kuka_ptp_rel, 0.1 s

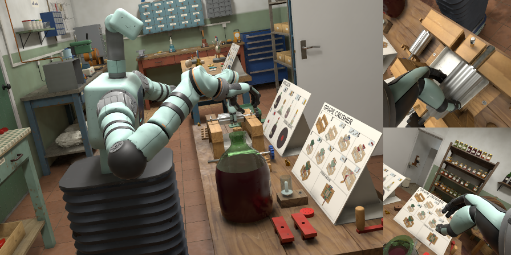R joints 15 78 16 133 91 -68 67, 447 -270 1123, 31 40 -86, 93 8 37, 26, tips 13 20 105, 20 59 105, 5 58 106. L joints 37 61 -16 89 109 -126 -28, 475 451 901, 4 61 -79, -1 79 61, 47, tips 13 -11 105, 20 -71 105, 5 -71 105. Torso joints 245. Base. Camera 274 -1403 1409, 0 96 -27, 99 -4 -15

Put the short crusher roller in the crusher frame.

L: PTP_REL {A1 -0.60, A2 -0.79, A3 0.07, A4 -0.39, A5 -1.51, A6 0.93, A7 -0.94}
L: GRIP(32.3)
